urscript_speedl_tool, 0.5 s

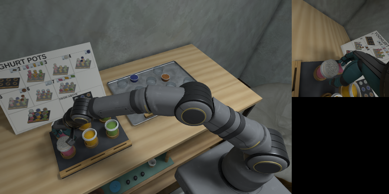R -266 628 369, -1 100 -1, -94 0 34, 54, tips 12 6 105, 18 72 105, 3 72 105. Base. Camera 738, 4 73 68, 100 -5 0

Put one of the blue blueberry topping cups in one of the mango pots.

speedl(in_tool([-0.237, -0.022, -0.010, -0.07, 0.22, 0.77]), a=5)
rq_move(35)
set_thumb([0.000, -0.006, 0.000])
set_index([0.000, 0.005, 0.000])
set_middle([0.000, 0.006, 0.000])
set_base([0.000, 0.000, 0.000])
